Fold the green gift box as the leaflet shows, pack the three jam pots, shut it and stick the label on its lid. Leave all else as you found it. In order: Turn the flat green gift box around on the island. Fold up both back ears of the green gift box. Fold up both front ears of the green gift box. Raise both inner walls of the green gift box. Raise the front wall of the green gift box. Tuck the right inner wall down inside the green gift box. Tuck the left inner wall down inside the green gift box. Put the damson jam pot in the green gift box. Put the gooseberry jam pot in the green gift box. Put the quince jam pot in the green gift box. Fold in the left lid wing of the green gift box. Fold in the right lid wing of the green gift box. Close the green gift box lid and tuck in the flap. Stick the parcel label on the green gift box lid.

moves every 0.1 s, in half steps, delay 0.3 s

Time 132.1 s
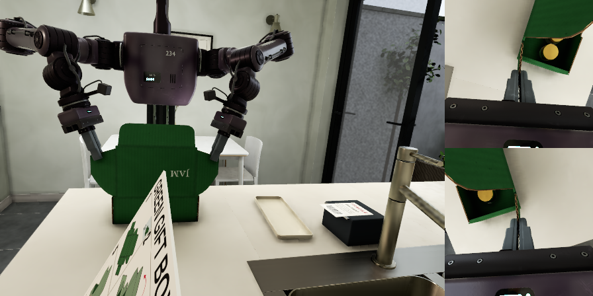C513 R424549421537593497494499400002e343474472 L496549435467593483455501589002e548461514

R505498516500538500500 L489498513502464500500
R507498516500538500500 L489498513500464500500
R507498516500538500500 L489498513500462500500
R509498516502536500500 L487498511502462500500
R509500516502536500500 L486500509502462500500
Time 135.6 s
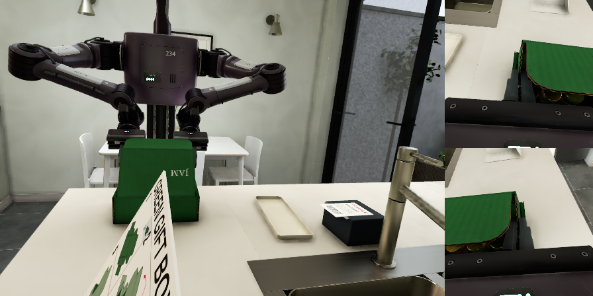C513 R431559444516554417402501482002e352491469 L481560454517555418402500479002e543489509

hold
L500498500
hold
R500498502500500500500
hold
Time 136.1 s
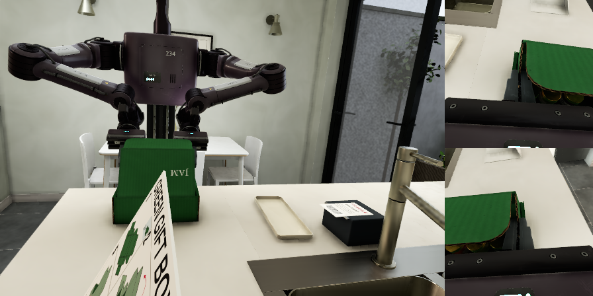C513 R431559443516554417402501482002e352491469 L481560453518555418402499479002e543489509

hold
hold
R500498504500500500520
hold
hold
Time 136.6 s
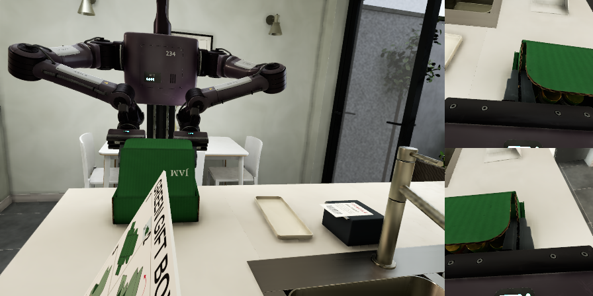C513 R431559443516554417402501482002e351491469 L481560453517555418402499479002e543489508

hold
hold
hold
hold
R500498502
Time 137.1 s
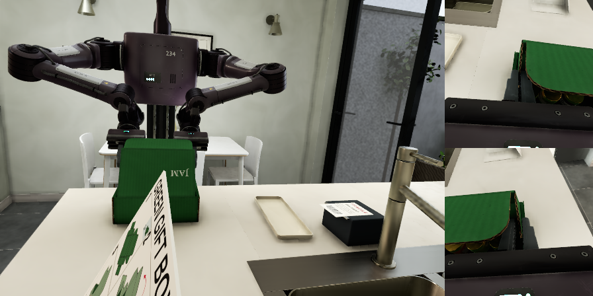C513 R431560444516554418402501482017e351491469 L481560453517555418402499479002e544489509

R501494510
R496484526500498500500
R480476533506494504500e446520531
R457474521516488507500e426460532
R448472507525480509528
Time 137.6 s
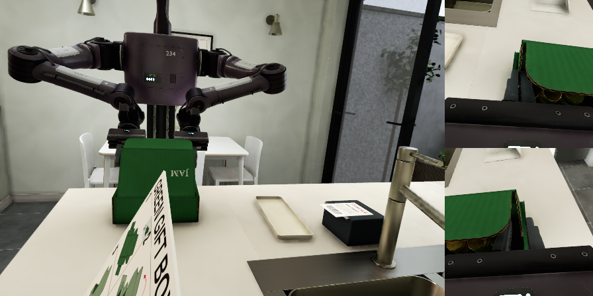C513 R431559445516554418402501481022e351492470 L481560453517555419402499479002e544489509

R460464498529470512500
R476458493529462516500
R488456495527456518500
R496454496527454518500e476460527
R498454496525456519500e493462510
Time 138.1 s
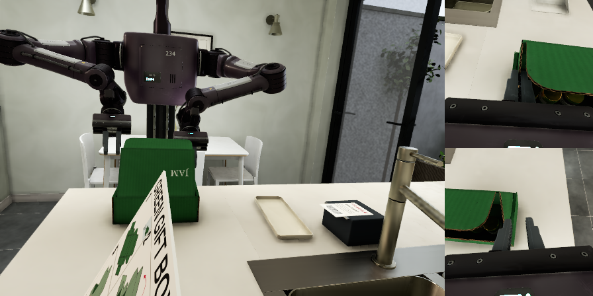C513 R421551447525571434407498463022e332481480 L481560453517555418402499479002e544489509

R500456496523456519500e510464495
R508462500523456519500
R518466501521454521540
R530474500517454521500
R542484502513454523500
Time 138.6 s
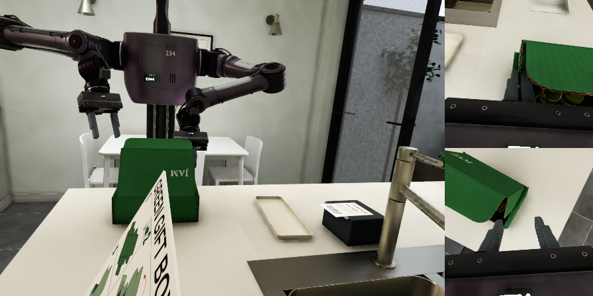C513 R420539445532588465432496427050e325469487 L481560453517555418402499479002e543489508

R556496503509454523500
R568502504505452524500e609450450
R572504504505452524500e624444459
R572502502503452524500e631444472
R570504502503452524500e635452484
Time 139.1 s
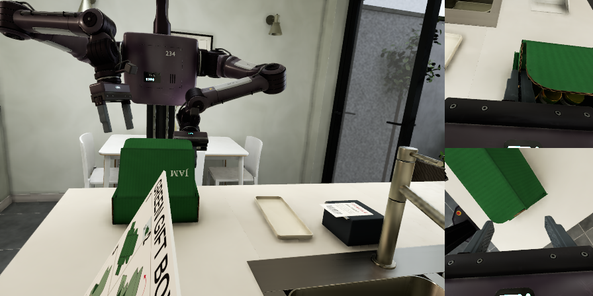C513 R431535445522597490471497404088e342461475 L481560453517555418402499479002e544490509

R562510500503458522500e628462497
R546522501503468516500e602480502
R528530500501480510500e566500500
R510532501e532514496
R498528502
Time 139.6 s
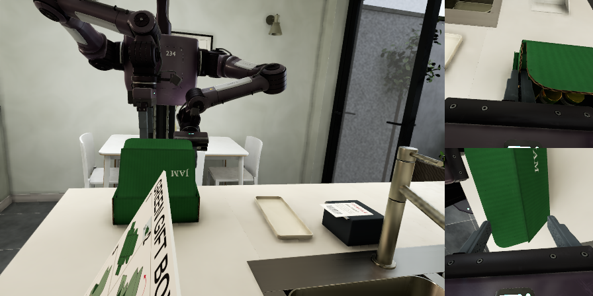C513 R449537445503600500514499401090e377447469 L481560453517555418402500479002e544489509

R494516502
hold
R498498502
hold
L496496504498500500520
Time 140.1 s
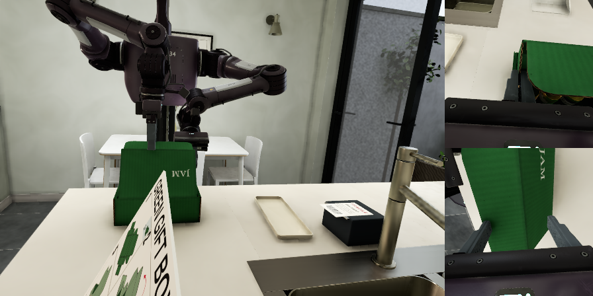C513 R452544444500600500520500402090e385449468 L481560453518555418402500478002e544490509

hold
hold
hold
hold
hold
L495494510
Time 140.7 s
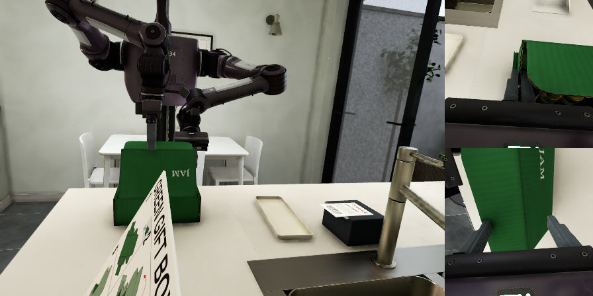C513 R452544444500600500520500402090e385449468 L481560453518555418402500478002e544490509

L492482527502502500500
L502474538506506500500e537516548
L530476534516514499500e553436551
L545480523526522500540e560384561
L539490512532532498540e554398575
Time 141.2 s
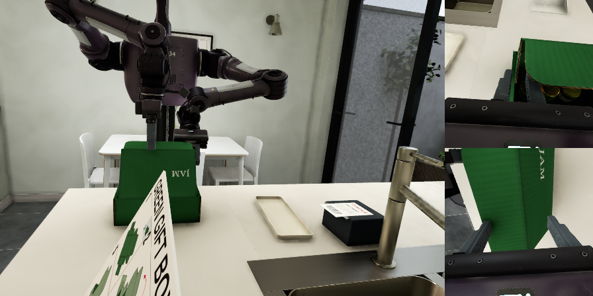C513 R452544444500600500519500402090e385449468 L481558457517556419402500480022e546494512

R498500502 L526498502532542496540e541438580
L518504497532546496540e526466561
L514508495530548494538e514482537
L510510493528550492500e505486514
L506514494524550493500e498488496
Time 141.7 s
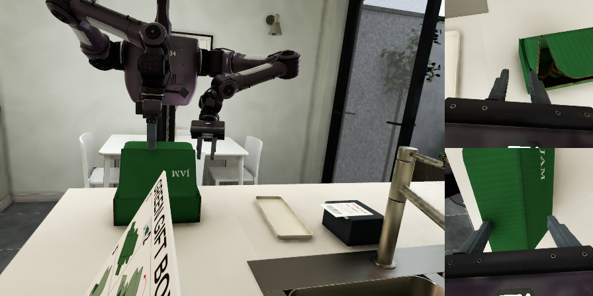C513 R452544445500600500520500402090e385448468 L490555460497574433400504508039e560475531

L504514492522550493500e491486478
L499516490518552493500e488488471
L495516486514554493500
L491520484512554493500
L487520481508554496500
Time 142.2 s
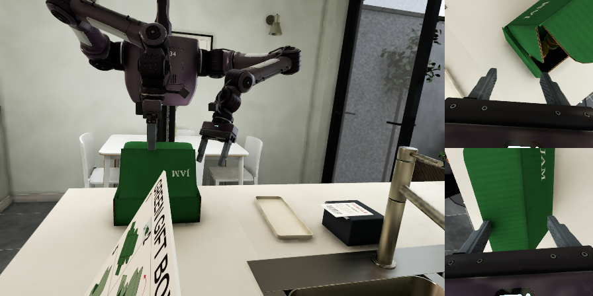C513 R452544445500600500519500402090e385449468 L493559458477588459416503554069e561471535

L485520481504554496500
L485522481502554496500e465492442
L483524481502552496500
L479530481502542498500
L477534487500528498500
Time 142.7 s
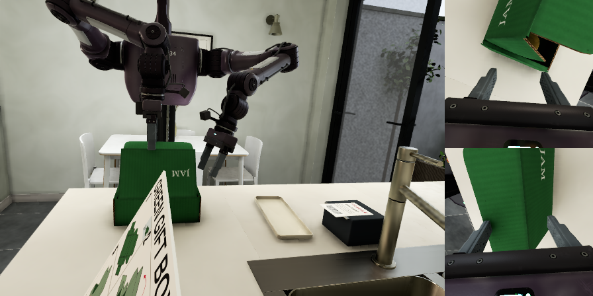C513 R452544444500600500519500402090e385448468 L491565452466592481453501588069e555469523

L484532493500514498500
L490526499
L492524502
L494518502
L498516504
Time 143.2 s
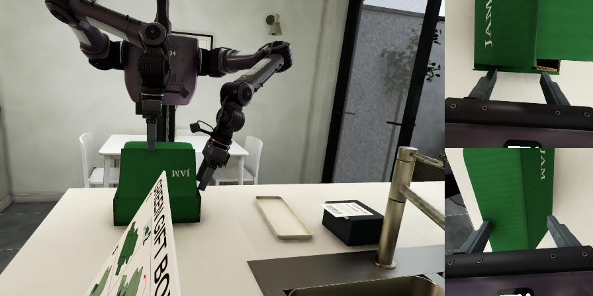C513 R452544444500600500519500402090e385448468 L487573448463593493481500598069e546470511

hold
hold
R496512500508498502500
R496522504516498503500
R496526506518500503500
